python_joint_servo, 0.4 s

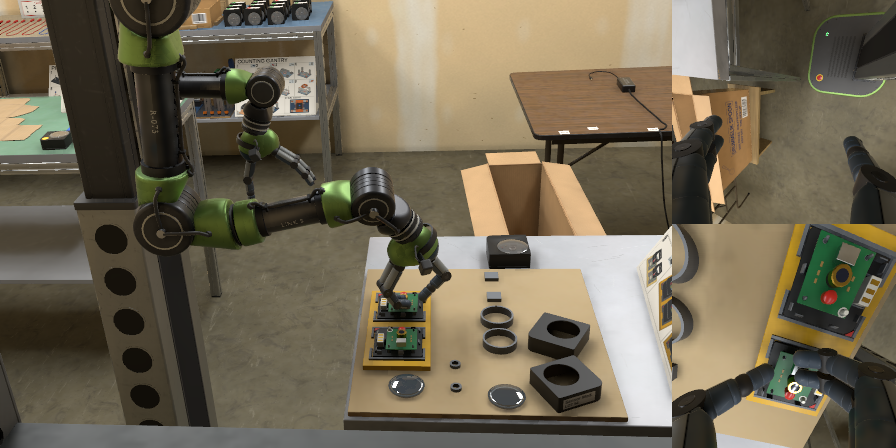R joints -4 -12 113 14 -63 159, 442 -171 979, -1 0 -100, -92 -40 1, 18, tips 0 -18 130, 12 17 131, -12 17 134. L joints 0 -57 145 0 -108 0, 136 220 1030, 34 0 -94, -94 0 -34, 126, tips 0 75 145, 12 -74 147, -12 -74 147. Torso joints 811. Base. Camera 489 -1397 1762, -13 88 -45, 99 11 -6
right.servo_j([-0.073, -0.215, 1.968, 0.240, -1.107, 2.770])
right.gripper.move(0.018)
right.move_thumb(0.000, -0.018, 0.130)
right.move_index(0.012, 0.017, 0.131)
right.move_middle(-0.012, 0.017, 0.134)
left.servo_j([0.003, -0.992, 2.523, 0.001, -1.885, -0.006])
left.gripper.move(0.126)
left.move_thumb(0.000, 0.075, 0.145)
left.move_index(0.012, -0.074, 0.147)
left.move_middle(-0.012, -0.074, 0.147)
torso.move(0.811)
base.move(0.000, 0.000, 0.000)

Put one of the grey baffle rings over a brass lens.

right.servo_j([-0.075, -0.209, 2.055, 0.227, -1.193, 2.795])
right.gripper.move(0.019)
right.move_middle(-0.012, 0.017, 0.131)
